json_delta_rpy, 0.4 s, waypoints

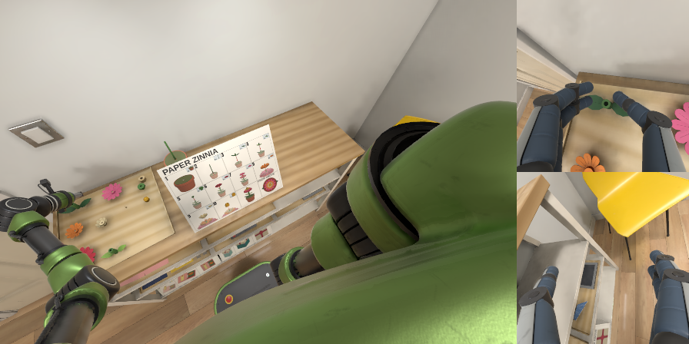R 201 -597 801, 37 -68 -63, -92 -20 -33, 126, tips 0 -75 146, 12 74 147, -12 74 147. L 741 484 937, 61 32 -73, 16 -94 -29, 28, tips 0 23 146, 12 -22 146, -12 -22 146. Base. Camera 94 -32 1660, 46 -26 -85, -48 -88 0

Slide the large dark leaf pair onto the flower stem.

{"right": {"position": {"x": -0.1, "y": 0.0, "z": 0.0}, "rotation": {"roll": 0.1, "pitch": 0.0, "yaw": 0.0}}, "left": {"position": {"x": -4.0, "y": -1.4, "z": 1.0}, "rotation": {"roll": 0.2, "pitch": -0.1, "yaw": 0.3}, "thumb": {"thumb_x": 0.0, "thumb_y": -0.3, "thumb_z": -0.1}, "index": {"index_x": 0.0, "index_y": -0.1, "index_z": -0.1}, "middle": {"middle_x": 0.0, "middle_y": -0.1, "middle_z": -0.1}}}
